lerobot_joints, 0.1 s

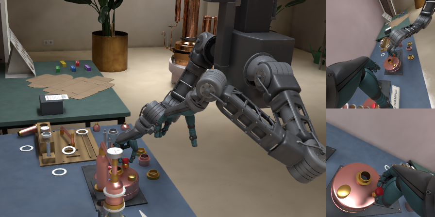R joints 24 8 -54 105 -13 -104 73, 468 -16 109, 0 0 -100, 91 -42 0, 25, tips 14 27 124, 24 66 125, 7 67 125, -10 43 56. L joints 4 57 16 131 89 -91 -18, 390 300 332, 0 0 -100, -58 82 0, 96, tips 15 12 123, 21 -106 124, 4 -106 125, -13 -107 122. Torso joints 347. Base. Camera 839 1360 851, -33 -88 -35, -94 33 5
{"right_j1.pos": 23.7, "right_j2.pos": 8.2, "right_j3.pos": -53.7, "right_j4.pos": 105.0, "right_j5.pos": -12.8, "right_j6.pos": -104.2, "right_j7.pos": 72.9, "right_grip.pos": 26, "right_thumb_x.pos": 14.2, "right_thumb_y.pos": 26.7, "right_thumb_z.pos": 124.3, "right_index_x.pos": 24.4, "right_index_y.pos": 66.4, "right_index_z.pos": 124.9, "right_middle_x.pos": 6.6, "right_middle_y.pos": 67.3, "right_middle_z.pos": 125.0, "right_ring_x.pos": -9.9, "right_ring_y.pos": 43.2, "right_ring_z.pos": 55.5, "left_j1.pos": 4.4, "left_j2.pos": 57.5, "left_j3.pos": 16.3, "left_j4.pos": 131.0, "left_j5.pos": 88.8, "left_j6.pos": -90.6, "left_j7.pos": -17.6, "left_grip.pos": 100, "left_thumb_x.pos": 15.1, "left_thumb_y.pos": 12.0, "left_thumb_z.pos": 123.1, "left_index_x.pos": 21.1, "left_index_y.pos": -105.7, "left_index_z.pos": 124.2, "left_middle_x.pos": 4.0, "left_middle_y.pos": -106.2, "left_middle_z.pos": 125.3, "left_ring_x.pos": -12.5, "left_ring_y.pos": -106.9, "left_ring_z.pos": 121.5, "t1.pos": 346.6, "forward.pos": 0.0, "left.pos": 0.0, "turn_left.pos": 0.0}

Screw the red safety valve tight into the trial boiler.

{"right_j1.pos": 23.7, "right_j2.pos": 8.2, "right_j3.pos": -53.7, "right_j4.pos": 105.0, "right_j5.pos": -12.8, "right_j6.pos": -104.2, "right_j7.pos": 72.9, "right_grip.pos": 29, "right_thumb_x.pos": 14.3, "right_thumb_y.pos": 24.5, "right_thumb_z.pos": 124.3, "right_index_x.pos": 24.3, "right_index_y.pos": 66.8, "right_index_z.pos": 124.9, "right_middle_x.pos": 6.6, "right_middle_y.pos": 68.7, "right_middle_z.pos": 125.1, "right_ring_x.pos": -9.9, "right_ring_y.pos": 41.2, "right_ring_z.pos": 59.5, "left_j1.pos": 4.4, "left_j2.pos": 57.5, "left_j3.pos": 16.3, "left_j4.pos": 131.0, "left_j5.pos": 88.8, "left_j6.pos": -90.6, "left_j7.pos": -17.6, "left_grip.pos": 100, "left_thumb_x.pos": 15.0, "left_thumb_y.pos": 12.0, "left_thumb_z.pos": 123.1, "left_index_x.pos": 21.1, "left_index_y.pos": -105.6, "left_index_z.pos": 124.2, "left_middle_x.pos": 4.0, "left_middle_y.pos": -106.2, "left_middle_z.pos": 125.3, "left_ring_x.pos": -12.6, "left_ring_y.pos": -106.9, "left_ring_z.pos": 121.5, "t1.pos": 346.6, "forward.pos": 0.0, "left.pos": 0.0, "turn_left.pos": 0.0}
